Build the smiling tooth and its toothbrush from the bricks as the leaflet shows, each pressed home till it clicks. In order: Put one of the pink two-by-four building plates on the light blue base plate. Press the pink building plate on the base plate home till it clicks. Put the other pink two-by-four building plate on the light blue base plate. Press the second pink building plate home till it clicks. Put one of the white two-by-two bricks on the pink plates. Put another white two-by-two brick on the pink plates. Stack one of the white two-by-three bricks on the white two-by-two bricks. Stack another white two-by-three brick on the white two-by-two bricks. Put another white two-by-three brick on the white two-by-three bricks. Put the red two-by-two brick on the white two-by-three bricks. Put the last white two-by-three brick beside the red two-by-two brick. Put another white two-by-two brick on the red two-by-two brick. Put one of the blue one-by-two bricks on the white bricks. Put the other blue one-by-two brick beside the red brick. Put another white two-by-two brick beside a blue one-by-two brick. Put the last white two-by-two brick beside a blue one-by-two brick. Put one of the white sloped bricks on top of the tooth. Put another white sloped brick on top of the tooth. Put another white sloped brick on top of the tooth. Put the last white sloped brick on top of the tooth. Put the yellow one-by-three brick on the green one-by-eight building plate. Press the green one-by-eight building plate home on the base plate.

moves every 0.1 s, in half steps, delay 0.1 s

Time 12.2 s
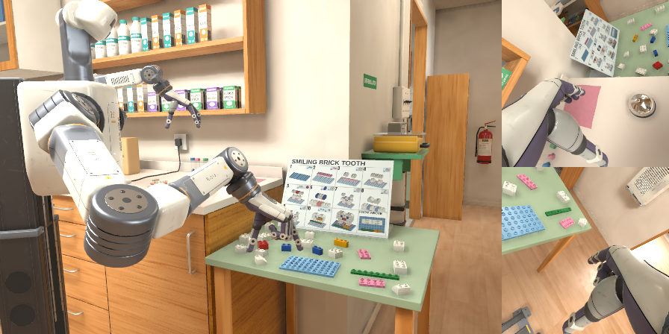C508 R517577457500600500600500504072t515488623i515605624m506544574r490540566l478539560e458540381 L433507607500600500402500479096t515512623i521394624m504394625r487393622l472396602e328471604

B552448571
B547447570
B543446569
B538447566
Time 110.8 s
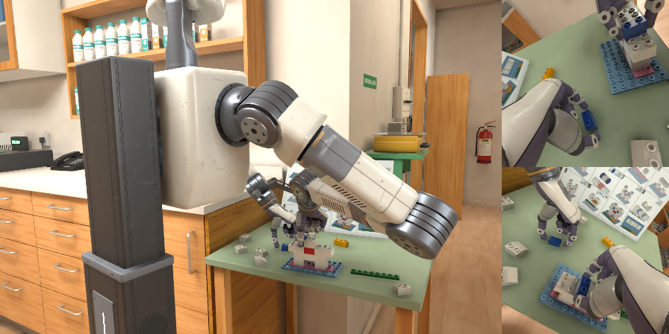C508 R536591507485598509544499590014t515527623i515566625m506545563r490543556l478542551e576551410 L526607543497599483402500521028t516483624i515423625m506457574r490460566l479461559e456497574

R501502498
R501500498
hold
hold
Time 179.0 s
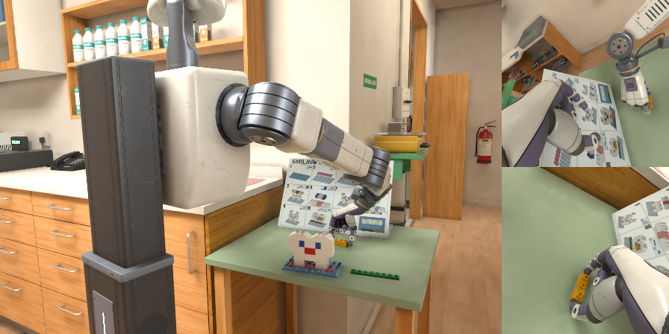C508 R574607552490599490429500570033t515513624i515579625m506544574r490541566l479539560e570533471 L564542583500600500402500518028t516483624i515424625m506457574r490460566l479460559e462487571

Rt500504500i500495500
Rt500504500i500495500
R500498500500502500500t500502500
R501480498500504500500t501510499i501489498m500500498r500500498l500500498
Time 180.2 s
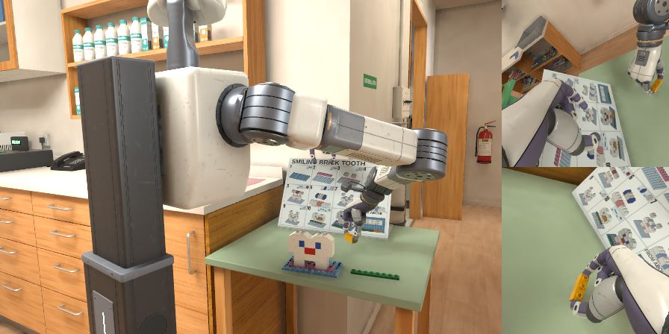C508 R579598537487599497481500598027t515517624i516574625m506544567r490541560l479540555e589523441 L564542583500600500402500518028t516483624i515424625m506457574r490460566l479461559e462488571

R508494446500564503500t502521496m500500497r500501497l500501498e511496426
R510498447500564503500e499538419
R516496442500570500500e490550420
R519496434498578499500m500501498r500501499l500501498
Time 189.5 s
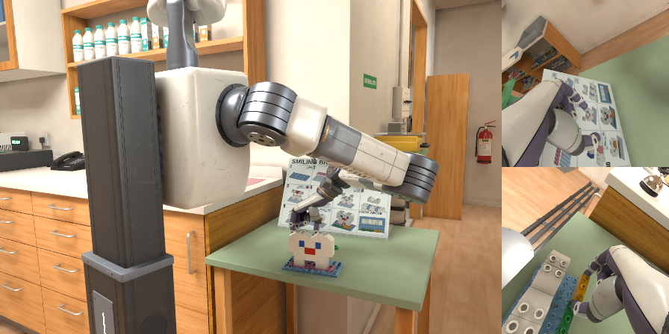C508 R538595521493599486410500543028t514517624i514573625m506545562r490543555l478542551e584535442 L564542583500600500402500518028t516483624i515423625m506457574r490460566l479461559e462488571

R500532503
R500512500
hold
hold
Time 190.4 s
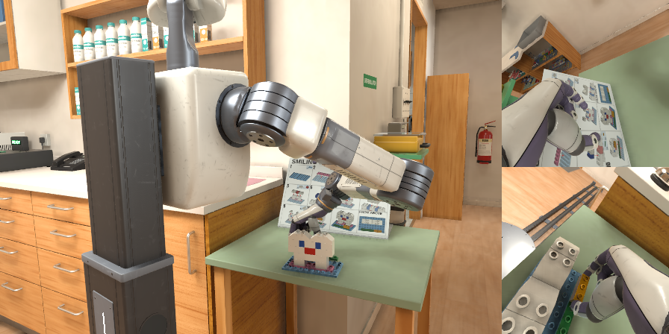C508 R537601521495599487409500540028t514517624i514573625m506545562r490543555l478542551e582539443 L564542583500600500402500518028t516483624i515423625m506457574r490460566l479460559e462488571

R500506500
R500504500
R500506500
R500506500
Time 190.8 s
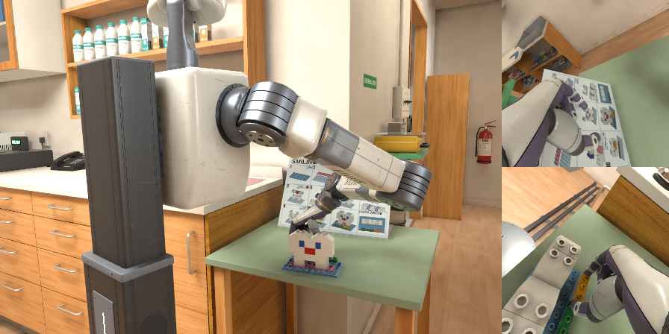C508 R537602521495599487408500540028t514517624i514573625m506545562r490543555l478542551e582540443 L564542583500600500402500518028t516483624i515423625m506457574r490460566l479460559e462488571

R500506500
hold
hold
R498508499
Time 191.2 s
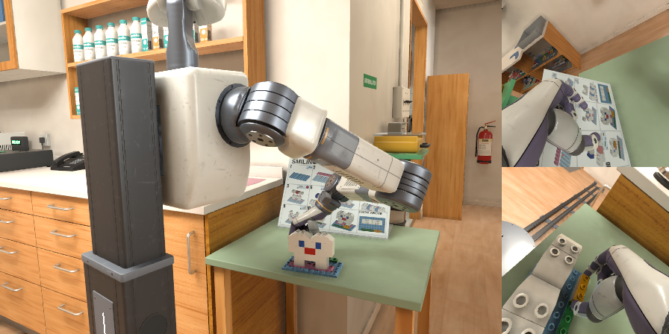C508 R537603521495599487408500540028t514517624i514573625m506545562r490543555l478542551e581540443 L564542583500600500402500518028t516483624i515423625m506457574r490460566l479460559e462488571

R498514499
R498522499
R500530497
R501536498
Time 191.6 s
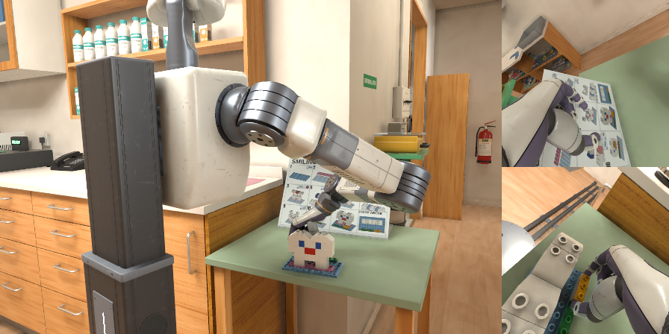C508 R537604521495599487408500540028t514517624i514573625m506545562r490543555l478542551e581540444 L564542583500600500402500518028t516483624i515424625m506457574r490460566l479461559e462487571

R501542498
R503542500
hold
R500538493
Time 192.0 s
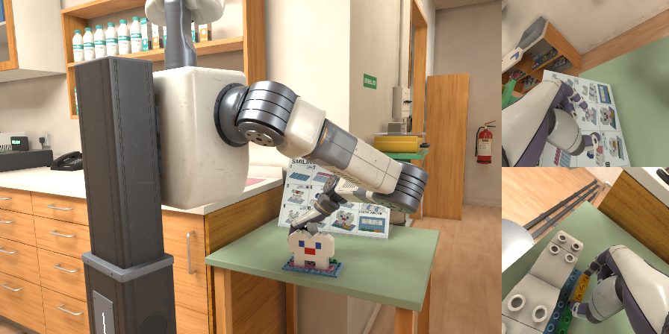C508 R537605522496599488408502540028t516515624i514572624m506545562r490543555l478542551e580541444 L563541582500600500402500518028t516483624i515423625m506457574r490460566l479460559e462487571

R498538486t500523496i503482496
hold
R500536487
R500522493498498506500
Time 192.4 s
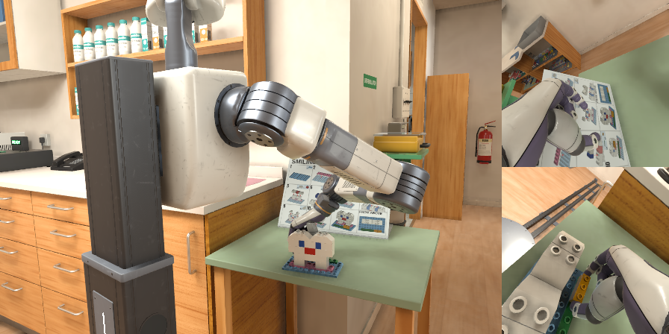C508 R537605522497599488408502540028t515515624i515572624m506545562r490543555l478542551e581541444 L564542582500600500402500518028t516483624i515424625m506457574r490460566l479461559e462488571

R501510496
R502506497
hold
hold
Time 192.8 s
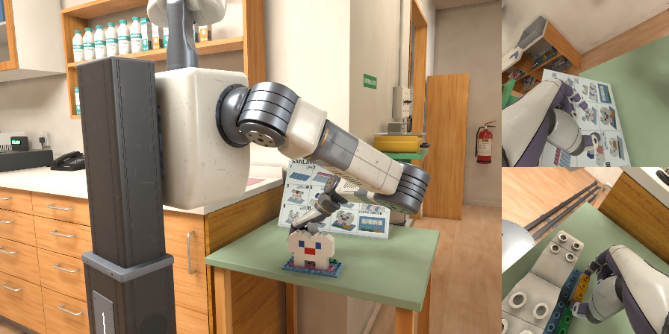C508 R537605522495599487408500540028t516516624i515572625m506545562r490543555l478542551e581541444 L564542583500600500402500518028t516483624i515423625m506457574r490460566l479460559e462488571

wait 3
R501504498t500512499i501489498
R500500500500500500500t500501500i500499500
R500498500t500498500i500502500
R500494500t500496500i500504500
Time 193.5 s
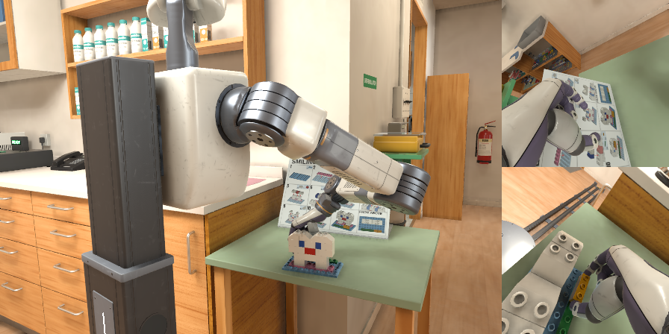C508 R537604521495599487408500540029t516515624i514573625m506545562r490543555l478542551e581541444 L564542583500600500402500518028t516483624i515423625m506457574r490460566l479460559e462487571

R503476500t500494500i500508500m500499502r500499502l500499501e510482500
R511454498i500508500m500499506r500499504l500499504
R545442494t499499500i500505500m500500507r500498507l501497504
R584448486m500500506l501498505
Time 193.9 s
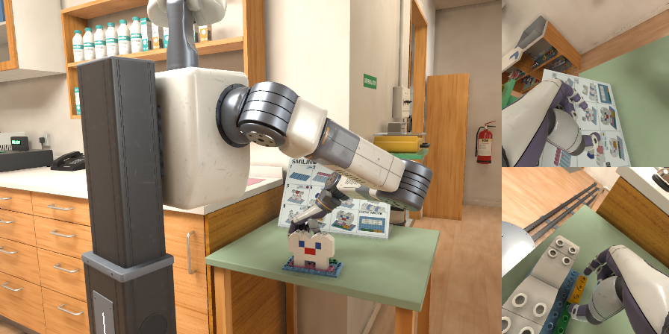C508 R538600521495599487408500540038t516510624i514581625m506544565r490542557l478541552e582538443 L564542583500600500402500518028t516483624i515423625m506457574r490460566l479460559e462488571

R616464480m500500506r500499503l500500503
R624484478r500500502l500500503
R610496480r500500502l500500503
R584502486m500500502l501499503
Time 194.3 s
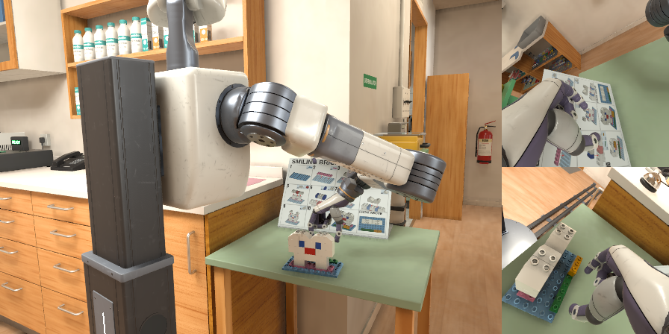C508 R557593518494599488408500540038t515511624i514582625m506544573r490541563l478540557e586533438 L564542583500600500402500518028t516483624i515423625m506457574r490460566l479461559e462488571

R544504491r500500502l501500502
R518502496r500500502
hold
hold
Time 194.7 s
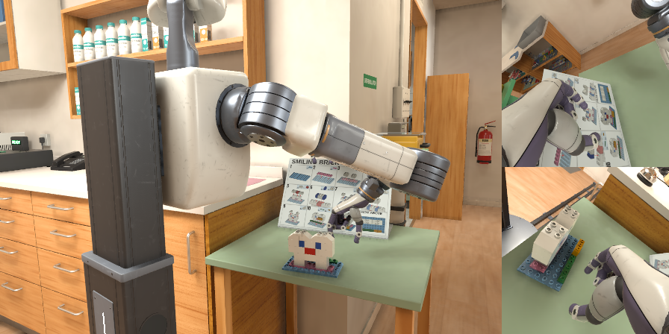C508 R568593516494599487408500539038t515511624i514582625m506544574r490541565l479539560e587533437 L564542583500600500402500518028t516483624i515423625m506457574r490460566l479461559e462488571

hold
hold
hold
hold
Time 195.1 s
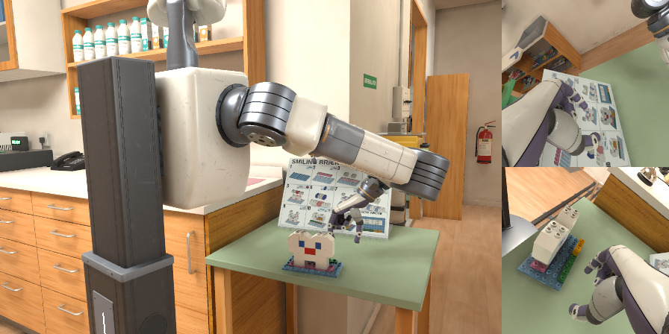C508 R568593516494599487408500540038t515511624i514582625m506544574r490541566l479539560e587533437 L564542583500600500402500518028t516483624i515424625m506457574r490460566l479461559e462488571

hold
hold
hold
hold
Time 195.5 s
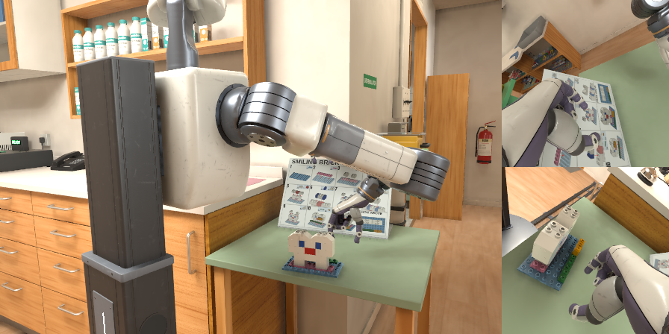C508 R568593516495599487408500540038t515511624i514582625m506544574r490541566l479539560e587533437 L564542583500600500402500518028t516483624i515423625m506457574r490460566l479461559e462488571

done
